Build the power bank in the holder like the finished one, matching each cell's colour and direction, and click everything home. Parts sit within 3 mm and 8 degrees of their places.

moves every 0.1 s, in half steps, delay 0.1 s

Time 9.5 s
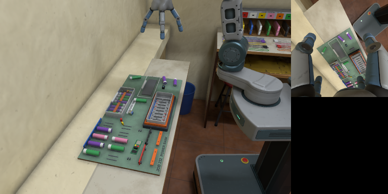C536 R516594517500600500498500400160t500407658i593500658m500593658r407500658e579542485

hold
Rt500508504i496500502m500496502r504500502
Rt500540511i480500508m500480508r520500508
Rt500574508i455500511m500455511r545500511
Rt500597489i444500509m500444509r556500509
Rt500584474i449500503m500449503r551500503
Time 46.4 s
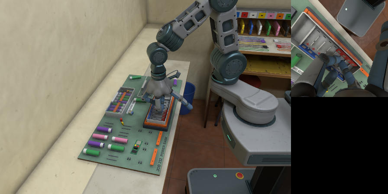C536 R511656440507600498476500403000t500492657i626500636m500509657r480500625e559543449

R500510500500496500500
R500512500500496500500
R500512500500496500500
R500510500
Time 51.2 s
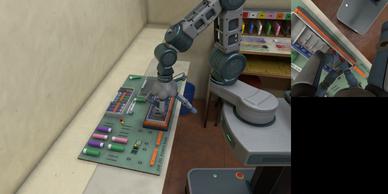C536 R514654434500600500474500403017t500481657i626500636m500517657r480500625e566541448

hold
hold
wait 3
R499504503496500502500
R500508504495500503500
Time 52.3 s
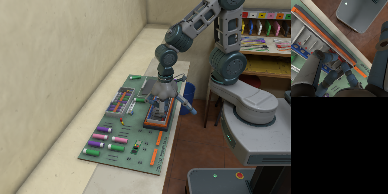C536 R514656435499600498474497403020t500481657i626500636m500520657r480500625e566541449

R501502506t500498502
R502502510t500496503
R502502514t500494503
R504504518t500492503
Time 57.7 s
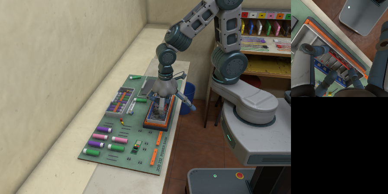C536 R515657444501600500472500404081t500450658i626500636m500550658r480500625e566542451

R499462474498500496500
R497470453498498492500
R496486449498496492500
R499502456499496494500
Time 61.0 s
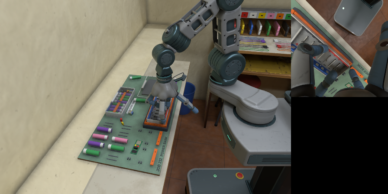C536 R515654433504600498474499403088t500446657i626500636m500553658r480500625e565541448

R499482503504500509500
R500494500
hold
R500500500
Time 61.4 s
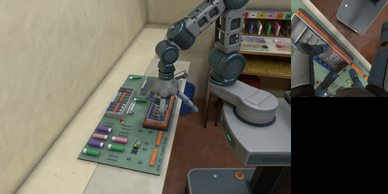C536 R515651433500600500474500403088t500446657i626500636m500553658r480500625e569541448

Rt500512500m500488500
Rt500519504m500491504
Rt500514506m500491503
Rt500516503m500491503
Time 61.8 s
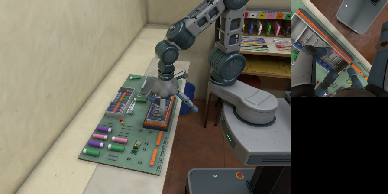C536 R515651433500600500474500403064t500462661i626500636m500545660r480500625e569541448

Rt500523498m500490502
Rt500527494m500489502
Rt500520495m500487500
Rm500485498
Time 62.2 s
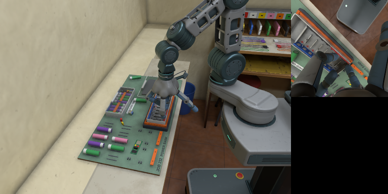C536 R515651433500600500474500403026t500488658i626500636m500533662r480500625e569541448

Rm500483497
Rm500483496
Rm500484495
hold
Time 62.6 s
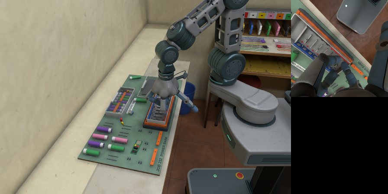C536 R515651433500600500474500403003t500492657i626500636m500514658r480500625e569541448

Rm500494498
hold
hold
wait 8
R500512500
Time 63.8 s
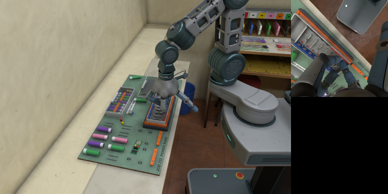C536 R515651433500600500474500403000t500492657i626500636m500509657r480500625e569541448

R500524500
R500528500
R500526500
R500522500e486508502
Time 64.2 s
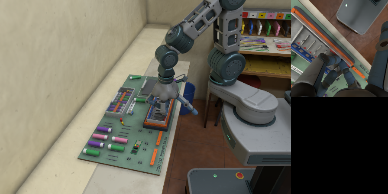C536 R515656433500600500474500403000t500492657i626500636m500509657r480500625e565541447

R500522500m500498499
R500522500t500501500m500497499
Rm500496499
R500514500t500501501m500495499
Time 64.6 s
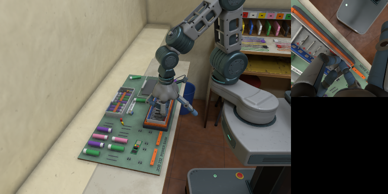C536 R515656433500600500474500403000t500492656i626500636m500509656r480500625e565542448

R500504500m500494499
R500498500m500493498
R500492500m500495498
R500486500m500498498
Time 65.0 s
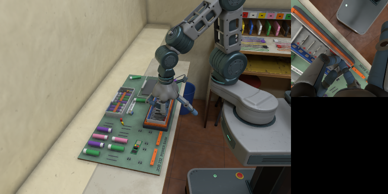C536 R515656433500600500474500403000t500491658i626500636m500507657r480500625e566542448

R500482500t500501499m500500499
hold
hold
Rm500499499
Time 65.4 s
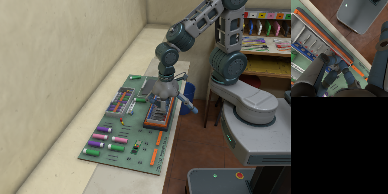C536 R515653433500600500474500403000t500492657i626500636m500509657r480500625e568541449

hold
R497498504
R486494518
R473490533
R458494551
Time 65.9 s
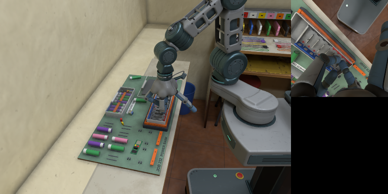C536 R512652437500600500474500403000t500492657i626500636m500509657r480500625e567542449

R449504562
R457512554
R471518536
R485522516
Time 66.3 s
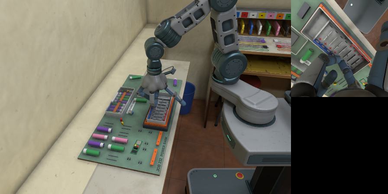C536 R503654447501600500474500403000t500492657i626500636m500509657r480500625e559544451

R495524504
R500522500
R502522499m500498499
R502522499m500496499
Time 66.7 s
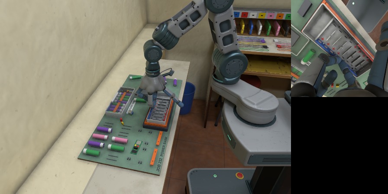C536 R502656448499600500474500403000t500492656i626500636m500509656r480500625e557544451

Rt500499500m500495499
R502514499m500494498
R502506499m500493498
R501498502t500500501m500493498
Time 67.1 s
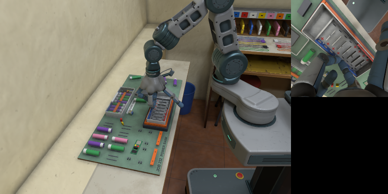C536 R502656448500600500474500403000t500491656i626500636m500507656r480500625e557544451

R501490502
R502484499t500501500m500501500
R501484497
R499490498t500502499m500501499
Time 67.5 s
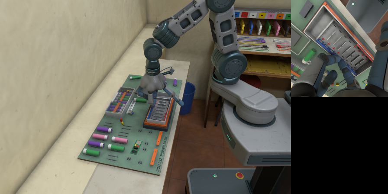C536 R502654448500600500474500403000t500490657i626500636m500508657r480500625e559544451

hold
hold
hold
R520494506
R543490515
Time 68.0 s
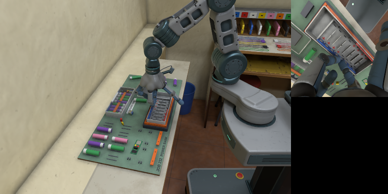C536 R503653448500600500474500403000t500491657i626500636m500508657r480500625e561543452

R567494524
R576502526
R563512521
R543518515
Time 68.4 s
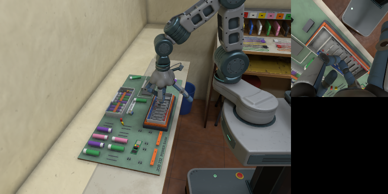C536 R517652453500600500474500403000t500491657i626500636m500508657r480500625e573541455

R521522508
R507524501
R500522500
R499522498t500501500e483506506
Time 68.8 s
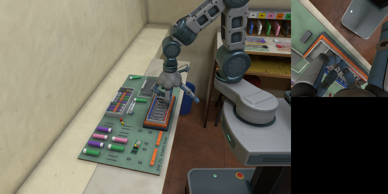C536 R521656455500600500474500403000t500492657i626500636m500508656r480500625e573541455

R499522498m500498499e486508507
R499520498m500497499
R499514498m500496499
R499504498t500501501m500494499
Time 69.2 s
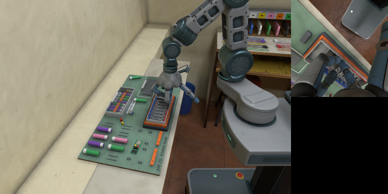C536 R521656455500600500474500403000t500492656i626500636m500509656r480500625e573542456

R499498498m500494499
R499490498m500497499
R499486498m500499499
R500484500t500501499m500500499
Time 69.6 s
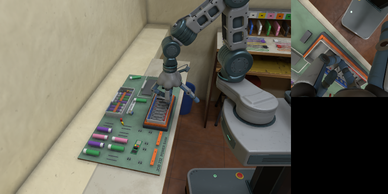C536 R520655454500600500474500403000t500491658i626500636m500508657r480500625e575542456

R500490500
hold
hold
Rt500489500m500510500
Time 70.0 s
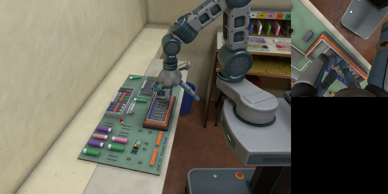C536 R520653454500600500474500403000t500492657i626500636m500509657r480500625e575541456

Rt500488500
Rt500490500m500510501
hold
hold
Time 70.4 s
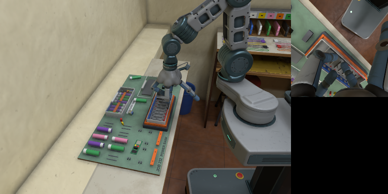C536 R521653454500600500474500403020t500480657i626500636m500519658r480500625e575541456

hold
Rm500501500
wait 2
R492482493500512500500
R483468484500526500500
R467476467500552500500
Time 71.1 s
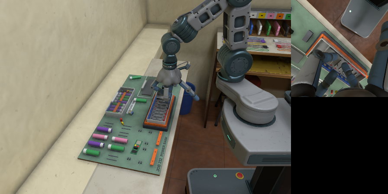C536 R519650453500600500465500406021t500480657i626500636m500520658r480500625e576541455

R450490451500576500500
R441500440500590500500
R439506436500596500500
R439508436500598500500
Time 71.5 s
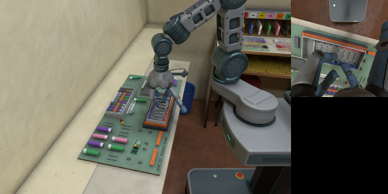C536 R507649441500600500417500444021t500480657i626500636m500520658r480500625e565542450

R437510437498598501500e435512471
R440512438498598501500e437516470
R440512438501598502500e438516463
R437514437501600502500
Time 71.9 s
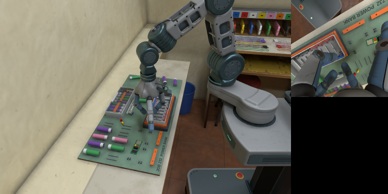C536 R494651427501600500401501514021t500480657i626500636m500520658r480500625e551545442

R439514436499600503500
R440514438498598501500
R440514438500598500500
R439516436501598502500
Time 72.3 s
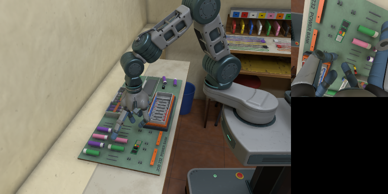C536 R481654413501600500436501577021t500480657i626500636m500520658r480500625e537549432

R439516436499598503500
R442516439499594503500
R445514444501588502500
R456512454501572502500
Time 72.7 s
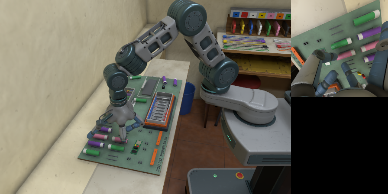C536 R469658400501600500501500600021t500480657i626500636m500520658r480500625e526554420

R467508467499554503500
R482504484498530501500
hold
hold
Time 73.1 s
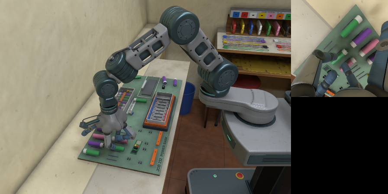C536 R464659395501600500526500596021t500480657i626500636m500520658r480500625e522556417

R502500499
R502502499
R502516499
R500528500500502500500
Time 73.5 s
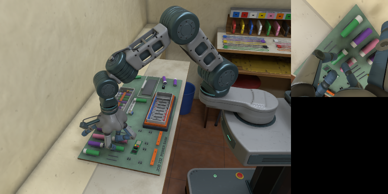C536 R464660395500600500526500597021t500480657i626500636m500520658r480500625e521557416

R500528500
R500520500
R500510500
R500504500
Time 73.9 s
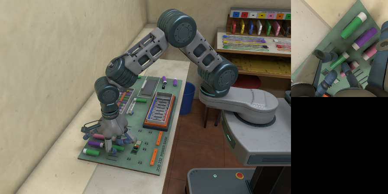C536 R464665395501600500527500596021t500480657i626500636m500520658r480500625e520559416

hold
hold
Rt500504500m500496500
hold
hold
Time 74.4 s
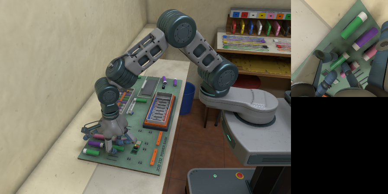C536 R464665395500600500527500596017t500482657i626500636m500518658r480500625e520559416

Rt500502500m500497500
Rt500503500m500496499
Rt500504500m500495498
Rt500505499m500493497
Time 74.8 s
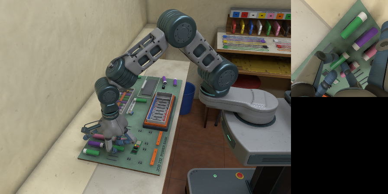C536 R464665395500600500527500596015t500484658i626500636m500517658r480500625e520558416

Rt500505498m500493496
Rt500505497m500492496
Rt500505495m500491495
hold
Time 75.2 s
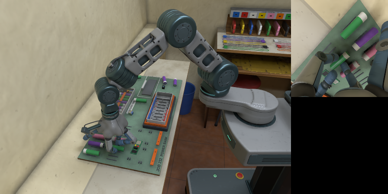C536 R464665395500600500527500596013t500484658i626500636m500516658r480500625e520559416

hold
R504476503500492500500
R510454506500480500500
R524452518500452500500e535478528
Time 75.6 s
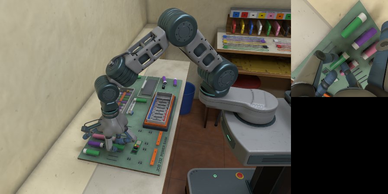C536 R465660396500600500520500598013t500484656i626500636m500516657r480500625e522556417

R535462528500426500500
R540472534500410500500
R542478533500402500500
R545486534500400500500
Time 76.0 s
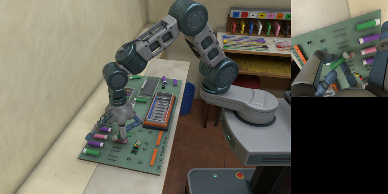C536 R473654402500600500458500591013t500484656i626500636m500516657r480500625e531551425

R546488536500400500500
R546490536502400499500
R545492534502402499500
R543494535501402497500
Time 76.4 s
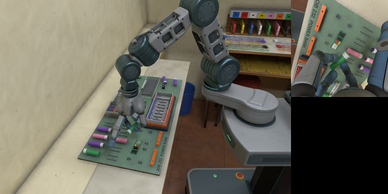C536 R483652410499600500408499539013t500484656i626500636m500516657r480500625e540547432

R543496535501400497500
R545496534500400500500
R545498534500400500500
R546498536502402499500
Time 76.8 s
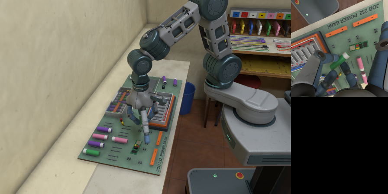C536 R493651418499600500406499466013t500484656i626500636m500516657r480500625e549545438

R543500535502402499500
R542502533501404497500
R541504531501410497500
R534506526500426500500
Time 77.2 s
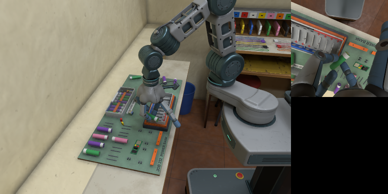C536 R502651425500600500450500413013t500484656i626500636m500516657r480500625e557543443

R525508519500446500500
R511506510500472500500
R504502503502490499500
hold
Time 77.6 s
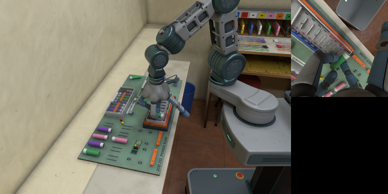C536 R505653428500600500474500403013t500484656i626500636m500516657r480500625e559543445

hold
R499506498
R499514498
R500514500
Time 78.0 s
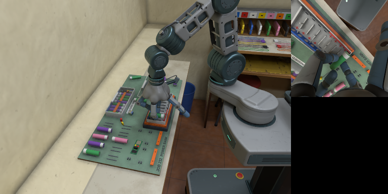C536 R505654427500600501474501403013t500484656i626500636m500516657r480500625e558543444

R498508501
hold
hold
hold
Rt500496500m500508500
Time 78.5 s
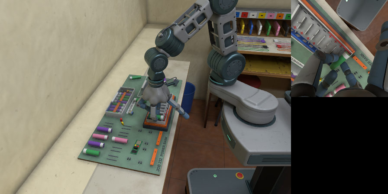C536 R505655427500600500474500403013t500484656i626500636m500516657r480500625e557543444

Rt500494500m500510499
Rt500493500m500510499
Rt500498501m500503500
Rt500501501m500498501
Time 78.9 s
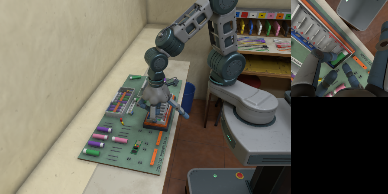C536 R505655427500600500474500403029t500477656i626500636m500525656r480500625e557543444

Rt500503501m500495501
hold
hold
hold
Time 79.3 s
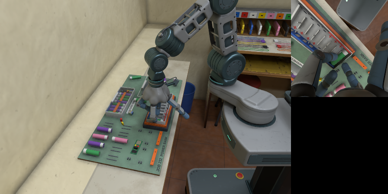C536 R505655428500600500474500403022t500480657i626500636m500521657r480500625e557543444

R490486498
R472474498
R439480493e467514496
R409498490
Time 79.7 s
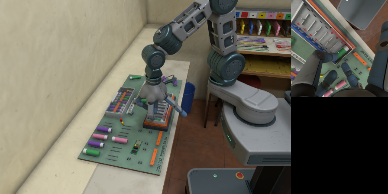C536 R498651427500600500474500403021t500480657i626500636m500520657r480500625e555544444

R393510489
R386516488
R386518488
R387520489
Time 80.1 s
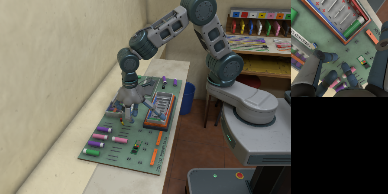C536 R475654424501600500474501403021t500480657i626500636m500520657r480500625e535553438

R390520488499500503500
R397520489
R416516491
R438512494
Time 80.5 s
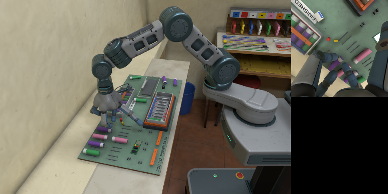C536 R454658421501600500474500403021t500480657i626500636m500520657r480500625e518564433

R468506497
R488502499
hold
hold
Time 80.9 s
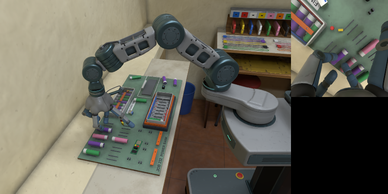C536 R449659421500600500474500403021t500480657i626500636m500520657r480500625e515566432

R500516500
R501528502
R500530500
R500520500
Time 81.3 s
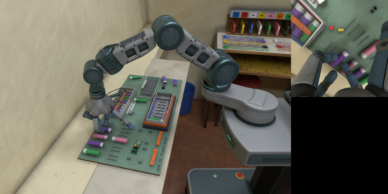C536 R449664421500600500474500403021t500480657i626500636m500520657r480500625e514568432

R500510500
hold
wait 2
Rt500504500m500495500
hold
